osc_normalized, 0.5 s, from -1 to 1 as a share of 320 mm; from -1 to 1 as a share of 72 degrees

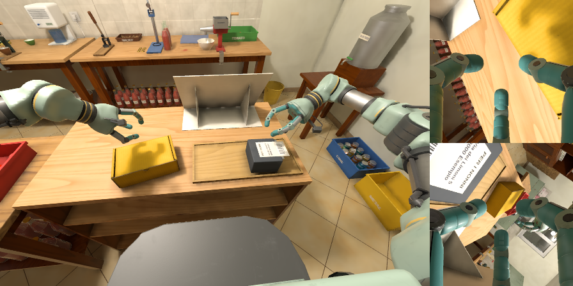R 519 -260 1017, -27 82 -50, -15 48 87, 37, tips 0 -27 147, 23 13 147, -23 13 147. L 571 241 1021, 46 -42 -79, -89 -13 -44, 44, tips 0 30 147, 26 -15 147, -26 -15 147. Base. Camera 106 -9 1414, 68 -6 -73, -10 -100 0

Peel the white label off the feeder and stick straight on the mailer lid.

[0.001, -0.005, -0.002, 0.002, 0.000, 0.000, 0.48, 0.000, 0.000, 0.000, 0.000, 0.000, 0.000, 0.000, 0.000, 0.000, -0.001, -0.005, 0.001, 0.000, 0.000, 0.000, 0.37, 0.000, 0.000, 0.000, 0.000, 0.000, 0.000, 0.000, 0.000, 0.000, -0.002, -0.310, 0.000]
